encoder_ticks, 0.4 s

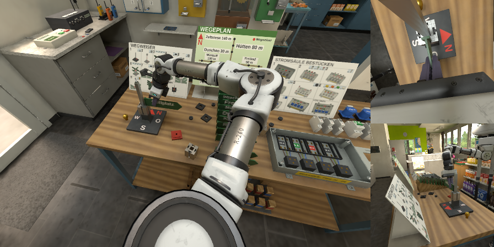R joints 38 104 -100 92 -66 62 -29, 804 142 972, 8 33 -94, 98 -22 0, 3. Torso joints 675. Base. Camera 247 -1 1463, 65 -1 -76, -2 -100 0
2478,3236,907,3093,1295,2753,1718,3,675,0,0,2048

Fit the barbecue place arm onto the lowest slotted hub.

2477,3228,898,3095,1286,2744,1720,0,675,0,0,2048
